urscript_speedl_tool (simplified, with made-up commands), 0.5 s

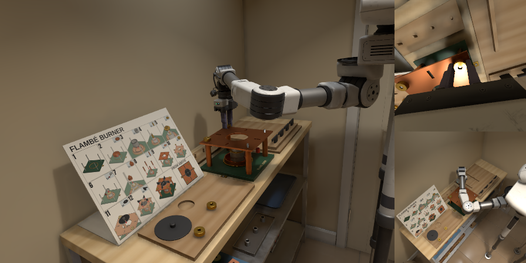R 100 345 1112, 0 100 0, 68 0 74, 28. Base. Camera 482, -3 31 95, 100 10 0

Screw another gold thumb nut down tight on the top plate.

speedl(in_tool([0.001, 0.001, 0.000, 0.00, 0.00, 0.65]), a=5)
rq_move(155)
set_base([0.000, 0.000, 0.000])
